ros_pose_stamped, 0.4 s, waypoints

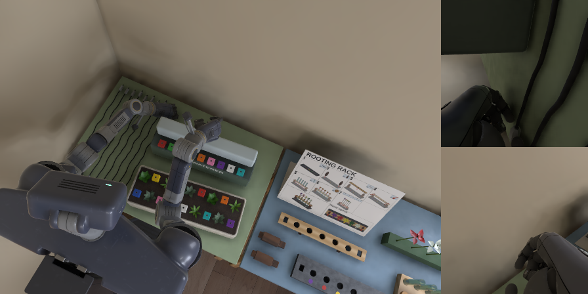R 560 -82 314, 55 44 -71, 62 -79 0, 12, tips 18 28 107, 18 66 107, 6 43 74, -10 40 66, -22 39 59. L 671 147 2, 71 4 -70, 2 100 8, 12, tips 17 -28 107, 18 -65 107, 6 -43 74, -10 -40 66, -21 -39 60. Base. Camera 33 -270 1477, 36 7 -93, 40 -91 8
right_pose: {position: {x: 0.5603, y: -0.0821, z: 0.3137}, orientation: {x: -0.873, y: -0.303, z: -0.361, w: 0.124}}
right_gripper: {position: 0.0119}
right_thumb: {thumb_x: 0.0177, thumb_y: 0.0277, thumb_z: 0.1067}
right_index: {index_x: 0.0177, index_y: 0.0656, index_z: 0.1071}
right_middle: {middle_x: 0.0063, middle_y: 0.0434, middle_z: 0.0743}
right_ring: {ring_x: -0.0100, ring_y: 0.0402, ring_z: 0.0664}
right_little: {little_x: -0.0216, little_y: 0.0391, little_z: 0.0595}
left_pose: {position: {x: 0.6705, y: 0.1471, z: 0.0021}, orientation: {x: 0.025, y: 0.922, z: 0.033, w: 0.385}}
left_gripper: {position: 0.0118}
left_thumb: {thumb_x: 0.0175, thumb_y: -0.0275, thumb_z: 0.1066}
left_index: {index_x: 0.0175, index_y: -0.0652, index_z: 0.1070}
left_middle: {middle_x: 0.0064, middle_y: -0.0435, middle_z: 0.0740}
left_ring: {ring_x: -0.0098, ring_y: -0.0405, ring_z: 0.0661}
left_little: {little_x: -0.0214, little_y: -0.0390, little_z: 0.0598}
base: {forward: 0.0000, left: 0.0000, turn_left: 0.000}

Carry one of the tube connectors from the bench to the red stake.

right_pose: {position: {x: 0.5610, y: -0.0817, z: 0.3134}, orientation: {x: -0.873, y: -0.306, z: -0.360, w: 0.123}}
right_gripper: {position: 0.0122}
right_thumb: {thumb_x: 0.0177, thumb_y: 0.0285, thumb_z: 0.1057}
right_index: {index_x: 0.0176, index_y: 0.0658, index_z: 0.1072}
right_middle: {middle_x: 0.0059, middle_y: 0.0435, middle_z: 0.0745}
right_ring: {ring_x: -0.0102, ring_y: 0.0402, ring_z: 0.0663}
right_little: {little_x: -0.0211, little_y: 0.0392, little_z: 0.0596}
left_pose: {position: {x: 0.6697, y: 0.1491, z: -0.0007}, orientation: {x: 0.027, y: 0.924, z: 0.033, w: 0.381}}
left_gripper: {position: 0.0121}
left_thumb: {thumb_x: 0.0175, thumb_y: -0.0281, thumb_z: 0.1059}
left_index: {index_x: 0.0166, index_y: -0.0673, index_z: 0.1088}
left_middle: {middle_x: 0.0059, middle_y: -0.0434, middle_z: 0.0745}
left_ring: {ring_x: -0.0102, ring_y: -0.0402, ring_z: 0.0664}
left_little: {little_x: -0.0209, little_y: -0.0390, little_z: 0.0593}
base: {forward: -0.0006, left: -0.0001, turn_left: 0.000}
